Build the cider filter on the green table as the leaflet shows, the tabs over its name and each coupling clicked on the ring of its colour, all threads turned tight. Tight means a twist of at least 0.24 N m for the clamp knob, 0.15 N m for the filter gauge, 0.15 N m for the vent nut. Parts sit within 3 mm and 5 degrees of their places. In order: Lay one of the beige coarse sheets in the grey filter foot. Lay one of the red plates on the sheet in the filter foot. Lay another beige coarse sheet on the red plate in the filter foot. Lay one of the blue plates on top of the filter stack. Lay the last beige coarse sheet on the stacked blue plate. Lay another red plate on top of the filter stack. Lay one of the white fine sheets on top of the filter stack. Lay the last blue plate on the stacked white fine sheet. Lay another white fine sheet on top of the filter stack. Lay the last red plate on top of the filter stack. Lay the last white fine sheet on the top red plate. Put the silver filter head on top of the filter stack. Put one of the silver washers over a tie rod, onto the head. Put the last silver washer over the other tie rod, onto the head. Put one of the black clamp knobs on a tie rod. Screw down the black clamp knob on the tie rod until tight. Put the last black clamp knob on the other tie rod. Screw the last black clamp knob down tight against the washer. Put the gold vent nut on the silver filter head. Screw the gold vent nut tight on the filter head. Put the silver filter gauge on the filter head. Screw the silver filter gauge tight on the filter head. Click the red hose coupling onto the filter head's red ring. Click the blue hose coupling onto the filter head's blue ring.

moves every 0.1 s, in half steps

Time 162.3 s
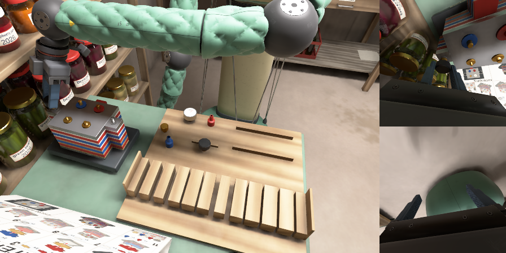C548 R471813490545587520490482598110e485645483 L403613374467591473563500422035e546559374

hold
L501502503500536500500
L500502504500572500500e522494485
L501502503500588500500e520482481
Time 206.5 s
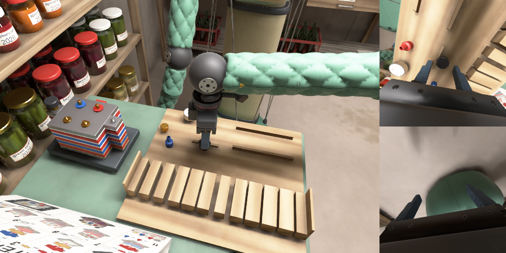C548 R471813490545587521490482598110e484645484 L506635361500600500495500400052e632569360

L501496503
hold
hold
L499510502
L499524502
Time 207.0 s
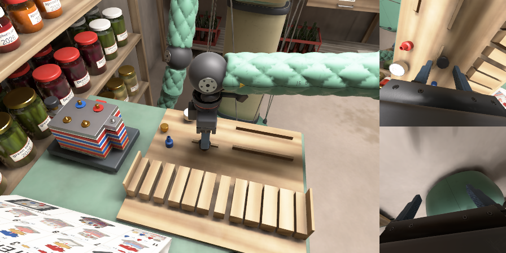C548 R471813490545587521490482598110e484645484 L506636361500600500495500400052e631570360

L500534504
L500532504
L500520504
L501506503500500500477
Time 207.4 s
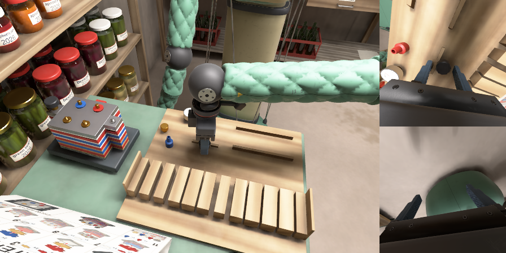C548 R471813490545587521490482598110e484645484 L506643361500600500495500400052e631573361

hold
hold
hold
L499496502
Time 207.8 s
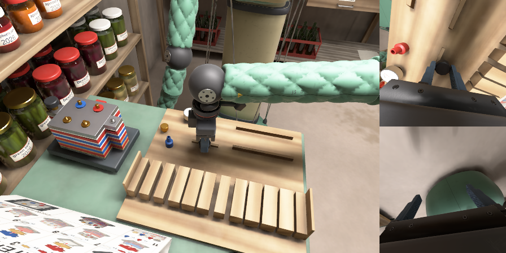C548 R471813490545587521490482598110e484645484 L506643361500600500495500400035e631573361

L497478501500498500500
L493456500500492500500
L471446502500464500500e472492493
L447452504500430500500e444508498
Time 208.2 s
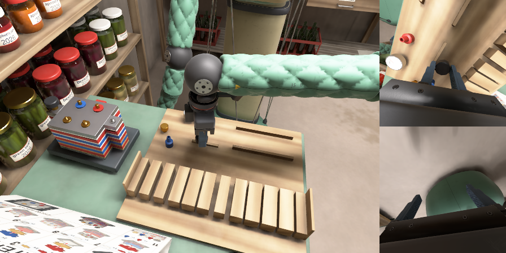C548 R471813490545587521490482598110e484645484 L503635361500600500512500401035e629571360

L426456504500404500500e425520503
L416456502500392500500e415526507
L413454503500388500500
L417454503498392499500
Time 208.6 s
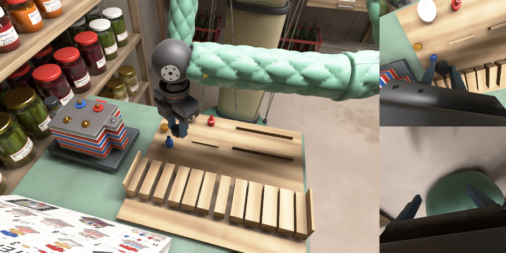C548 R471813490545587521490482598110e484645484 L486626361500600501576500435035e614576361

L420454503497392501500
L417454503499388502500e407520518
L417454503499386502500e403518521
L417454503500390500500e404514523
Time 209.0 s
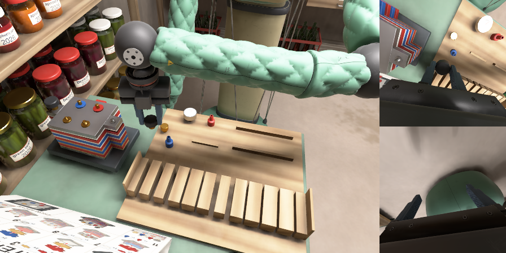C548 R471813490545587521490482598110e484645484 L469617361500600501600500509035e596580365

L417454503498390499500e399514528
L418454502498390499500e401506529
L425456503497398501500e414480513
L430460501499404502500e422472511
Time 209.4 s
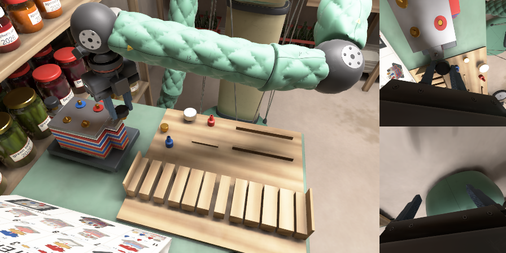C548 R471813490545587520490482598110e484645484 L452609361501600500567499574035e576580369

L452480500499432502500e445486512
L476506502499460502500
L495512501499482502500
L502504501500494500500
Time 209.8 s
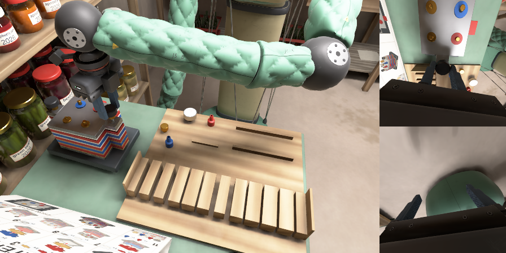C548 R471813490545587520490482598110e485645483 L446610361500600500545500589035e570580371

L502498501
hold
hold
hold
hold
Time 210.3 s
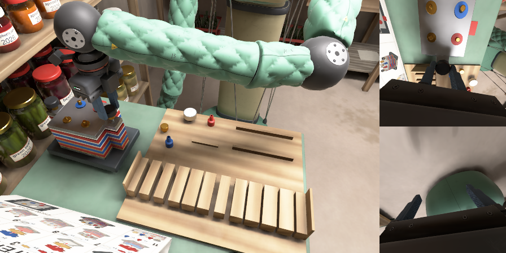C548 R471813490545587520490482598110e485645484 L446610361500600500545500589035e569580372

L506496501
hold
hold
hold
L502498501
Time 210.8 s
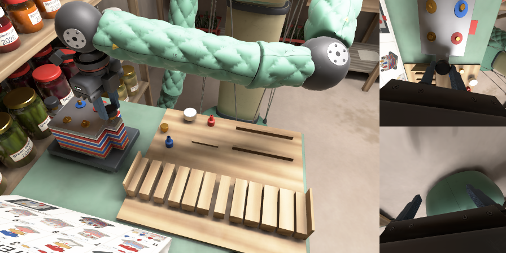C548 R471813490545587520490482598110e485645484 L446610361500600500545500589035e570580371

L501500498
L501502498
L503506499
L502508501
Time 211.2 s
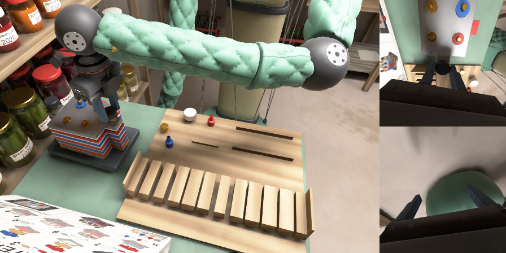C548 R471813490545587521490482598110e485645484 L446611361500600500545500589035e569580372

L503510502
L503506502
hold
L502496501
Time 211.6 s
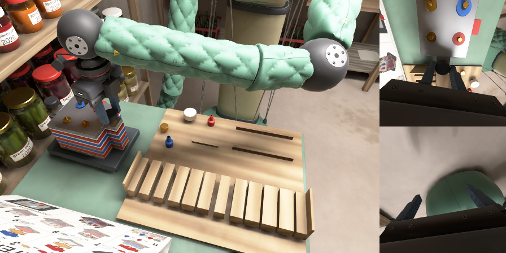C548 R471813490545587520490482598110e485645484 L446613361500600500545500589035e570581372

hold
hold
hold
hold
L502498501499526502500
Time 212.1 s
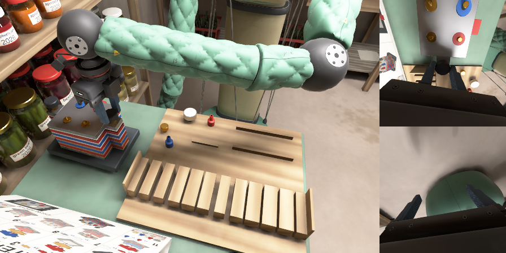C548 R471813490545587521490482598110e485645484 L446613361500600500545500589035e570581372

L502500501499556502500
L502500501500586500500e504464481
L502500501500606500500
L502500501499614502500
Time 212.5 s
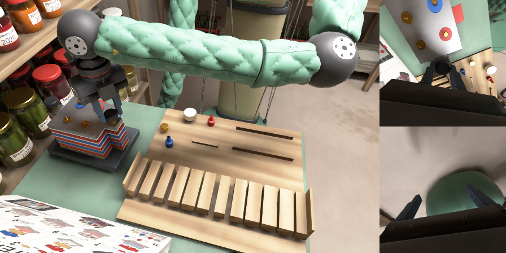C548 R471813490545587521490482598110e484645484 L446613361500600500585500553035e571575369

L502500501499616502500e501464482
L502500501500618500500
L502500501500620500500
L502500501499618502500e499466486
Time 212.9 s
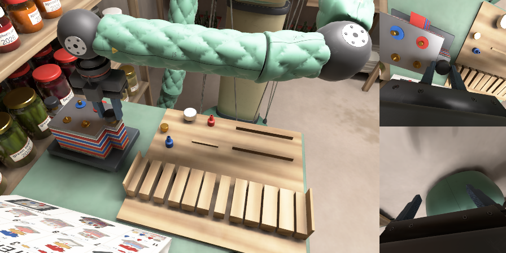C548 R471813490545587521490482598110e484645485 L446613361500600500596500473035e572568365

L502500501500616500500
L502500501500618500500
L502500501500616500500e496470491
L502500501500618500500
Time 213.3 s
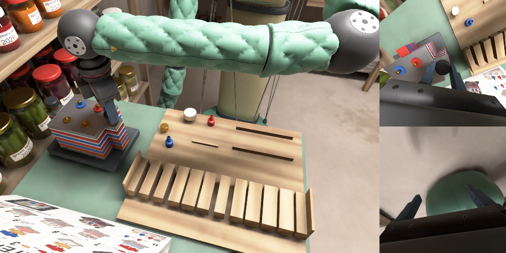C548 R471813490545587520490482598110e484645484 L446613361500600500547500412035e572561362

L502502501500618500500
L502502501500618500500e494474494
L502502501500618500500
L502502501500618500500
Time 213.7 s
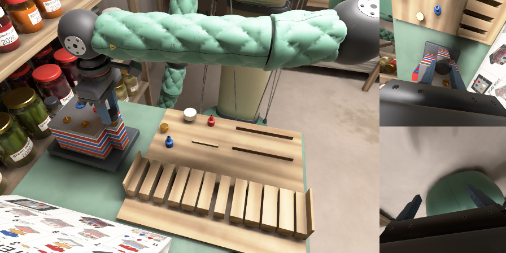C548 R471813490545587521490482598110e484645485 L446613361500600500466500406035e573554360

L502502501500618500500
L502502501500616500500e493478496
L502502501500616500500
L502502501500618500500
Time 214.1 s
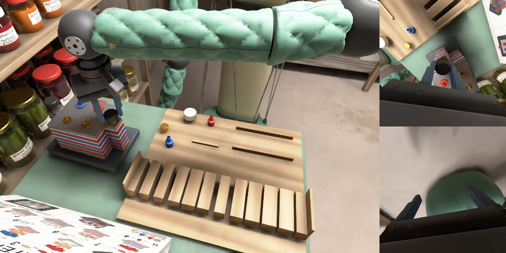C548 R471813490545587520490482598110e484645484 L446613361500600500408500462035e572549359

L502502501500618500500
L502502501500618500500e491482500
L502502501500614500500
L502502501500598500500
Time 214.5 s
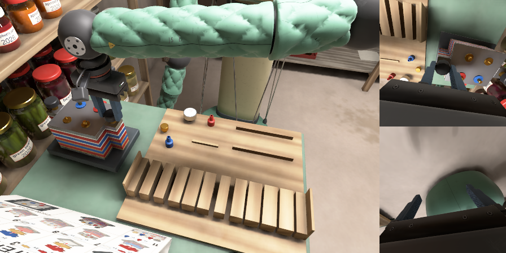C548 R471813490545587521490482598110e484645485 L446613361500600500409500541035e572545358

L502502501500576500500
L502500501500544500500
L502500501500518500500
hold
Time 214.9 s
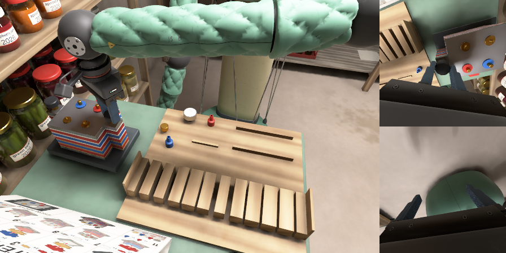C548 R471813490545587521490482598110e484645485 L446613361500600500429500571035e572544358

hold
L503496502
hold
hold
hold
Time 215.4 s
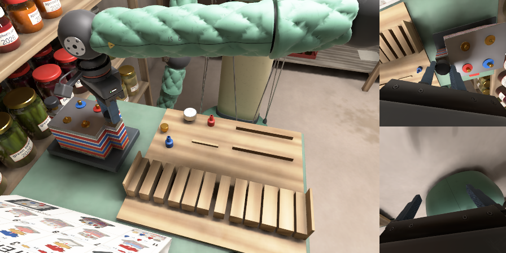C548 R471813490545587521490482598110e484645485 L446613361500600500429500571035e572544358

L503498502500474500510
L502500501500444500509
L502500501500414500500
L502502501500396500500e493522508
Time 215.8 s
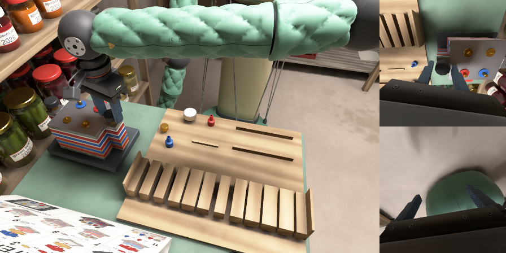C548 R471813490545587520490482598110e484645485 L446613361500600500410500543044e572546358

L502500504500384500500
L502498504500380500500
L502496504500382500500e492528509
L502496501500384500500
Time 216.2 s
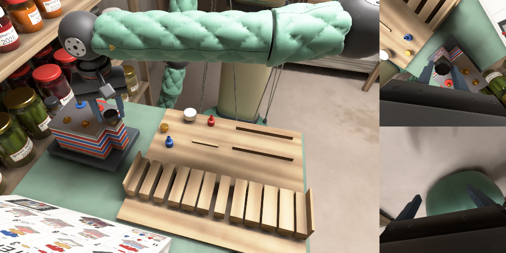C548 R471813490545587521490482598110e484645485 L446614361500600500407500462044e573551359

L502496501500386500500e492524509
L503498499500386500500
L503496502500384500500
L503498502500382500500e491530511
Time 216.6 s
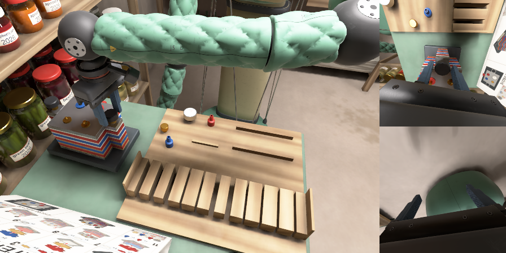C548 R471813490545587521490482598110e484645485 L446614361500600500464500407044e573556361

L502496501500382500500
L502496501500384500500
L503498502500384500500e492530514
L503496502500382500500
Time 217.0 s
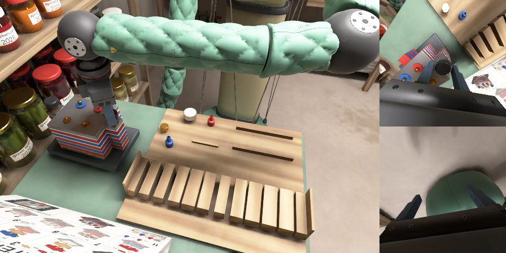C548 R471813490545587520490482598110e484645484 L446614361500600500545500410044e573562362

L503498502500382500500
L503498502500384500500e490536517
L503498499500386500500
L503496499500384500500
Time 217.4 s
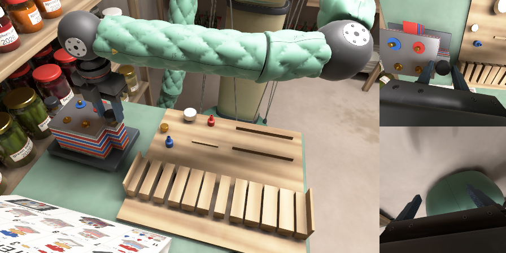C548 R471813490545587520490482598110e484645485 L446613361500600500596500473044e572569365

L503498502500384500500e488536521
L503496502498384499500
L502496504498384499500
L501498503500386500500e486538524
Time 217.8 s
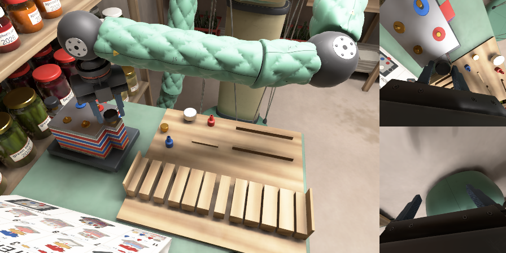C548 R471813490545587521490482598110e484645485 L446613361501600500585499552044e571577370

L502498501499404502500
L503496499499426502500
L503498502500456500500
L503496502500488500485
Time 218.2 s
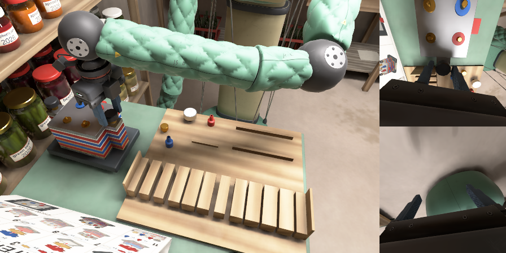C548 R471813490545587520490482598110e484645485 L446614360500600500546500589044e570582373

L503496502500524500500
L502496501500554500500
L502496501500584500500e500462479
L502496501499606502500
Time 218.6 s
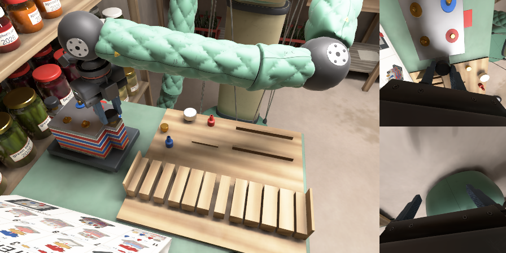C548 R471813490545587521490482598110e484645485 L446614361500600501572500569034e570579371

L502496501499616502500
L502496501498618499500e500456479
L502496501497620501500
L502496501499616502500
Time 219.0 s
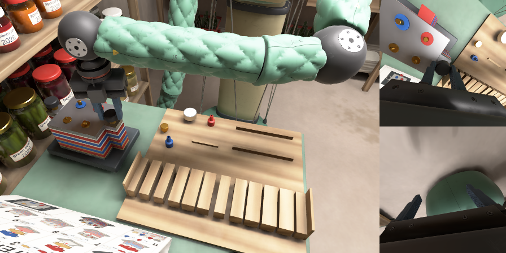C548 R471813490545587521490482598110e484645485 L446614361500600500600500495034e572570366

L502496501500620500500e496464486
L502496501500618500500
L502496501499618502500e496464486
L502496501500614500500
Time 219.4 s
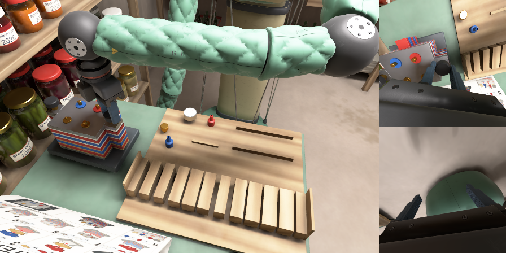C548 R471813490545587521490482598110e484645485 L446614361500600500563500423034e572563363

L502496501500618500500
L502496501502618501500e495472493
L501496503502618501500
L501496503500618500500
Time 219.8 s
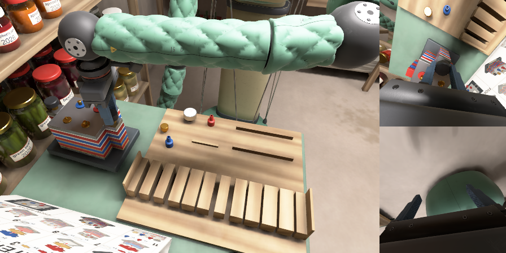C548 R471813490545587520490482598110e484645485 L446614361500600500486500401034e573557361

L501496503500618500500e493476496
L501496503502618501500
L501496503502618501500
L501496503500616500500e492480498
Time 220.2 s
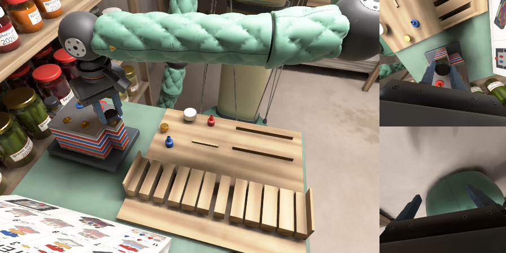C548 R471813490545587521490482598110e484645485 L446614361500600500417500444034e572552359

L501496503500616500500
L502496501500618500500
L502496501502620501500e492482498
L503498499502616501500
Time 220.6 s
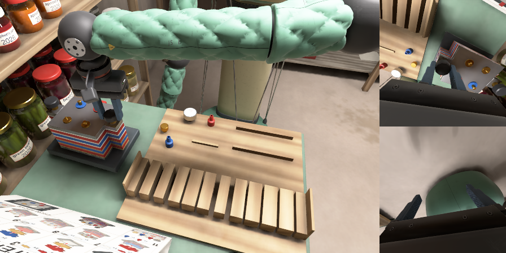C548 R471813490545587520490482598110e484645485 L446614361501600500402501521034e572547358

L502496501499602502500
L502496501499580502500
L501496503500548500500
hold
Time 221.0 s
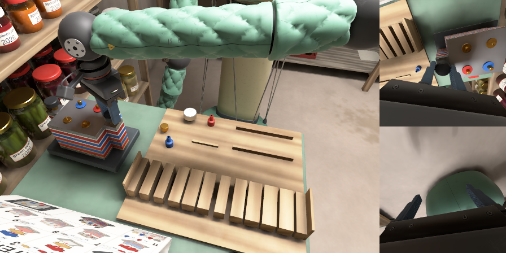C548 R471813490545587521490482598110e484645484 L446614361500600500427500569034e572545358

L502496504
hold
hold
L503496502499474502510e496504502
L503496502499446502500
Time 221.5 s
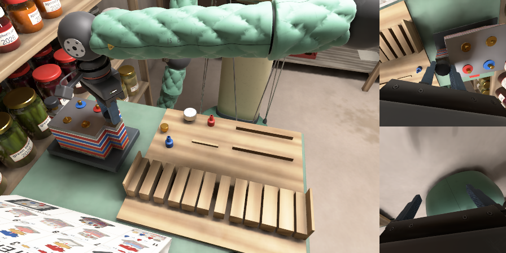C548 R471813490545587520490482598110e484645484 L446614361500600500425500567034e572545358

L503496502500414500500
L502496501500392500500e493524508
L502498501500384500500
L502498501500382500500e495524509
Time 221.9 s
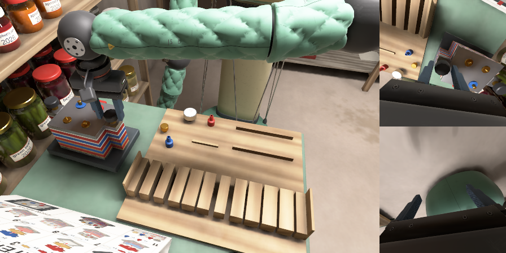C548 R471813490545587520490482598110e484645484 L446614361500600500400500503044e572548358

L503498502500384500500
L502494501499382502500
L502498504500384500500e495526509
L502498501500384500500
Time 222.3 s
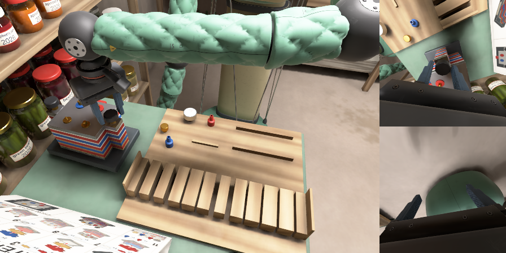C548 R471813490545587521490482598110e484645485 L446614361500600500429500429044e573553360

L503498499500382500500
L503498502500382500500e493530512
L503496502500384500500
L503496502500382500500
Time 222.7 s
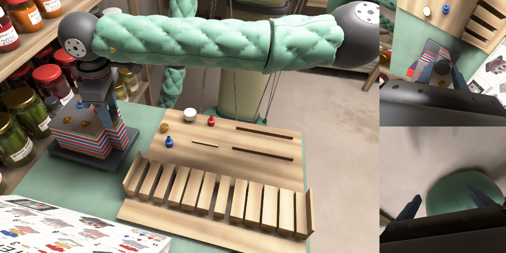C548 R471813490545587521490482598110e484645485 L446614361500600500505500400044e573558361

L503498502500382500500e490532513
L502496501500382500500
L502496501500382500500
L503498502500384500500
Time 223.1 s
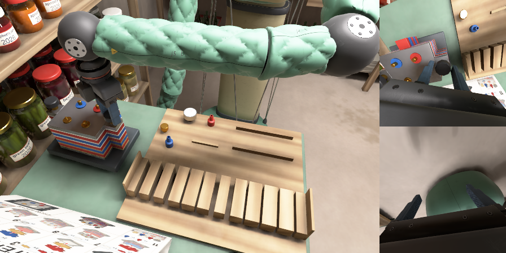C548 R471813490545587520490482598110e484645484 L446614361500600500577500436044e572565364

L503498502500384500500e491532516
L503498502500382500500
L503496499498382499500
L503498502500382500500
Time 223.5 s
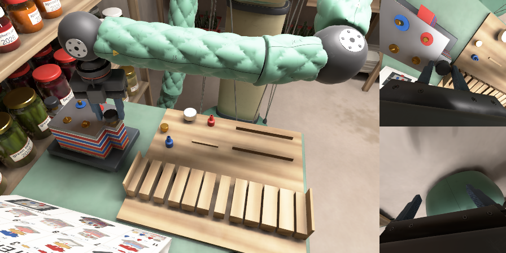C548 R471813490545587520490482598110e484645484 L446614361500600500599500514044e572572367

L502496501500384500500e487536523
L503498502500386500500
L502496501498404499500
L503498502498426499500
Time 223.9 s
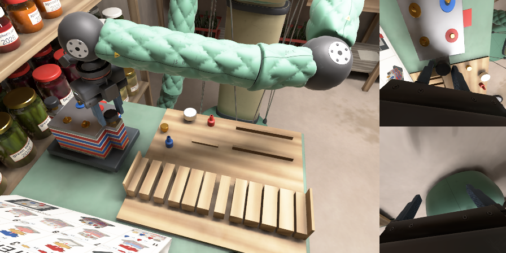C548 R471813490545587520490482598110e484645484 L446614361500600501561499579044e570580371

L502496501499458502500
L503496502499488502486
L503496502500524500500e498482492
L503498502500554500500
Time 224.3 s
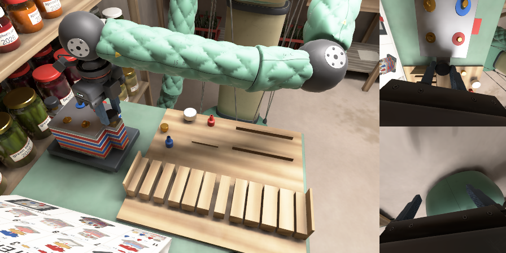C548 R471813490545587520490482598110e484645484 L446614361500600500550500586035e570581372

L502498501500586500500
L502498501500608500500
L503496499500618500500e500454477
L503496499500620500500
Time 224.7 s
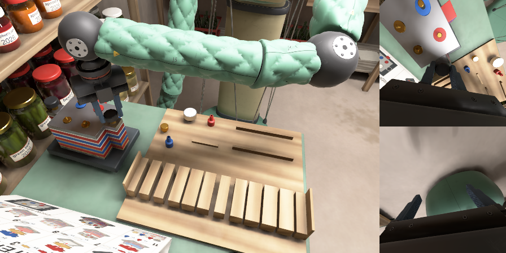C548 R471813490545587520490482598110e484645485 L446614361500600500593500537035e571574368

L503496499499622502500
L502496501499624502500e498460483
L502496501500622500500
L502496501500620500500
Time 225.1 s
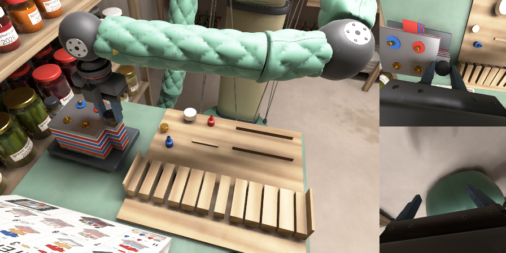C548 R471813490545587521490482598110e484645485 L446614361500600500590500456036e572566364

L502496501500622500500e495464488
L502496501500620500500
L502496501500620500500
L503496502500620500500
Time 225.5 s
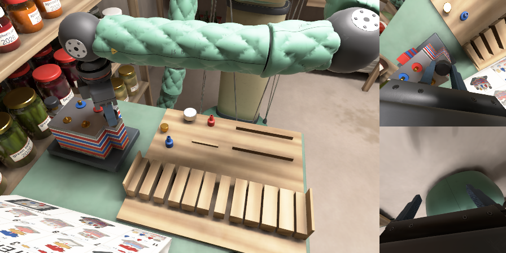C548 R471813490545587521490482598110e484645485 L446614361500600500529500404036e573560362

L503494502500622500500e491468492
L503494502500622500500
L503494502500622500500
L503496502498622499500e493474496
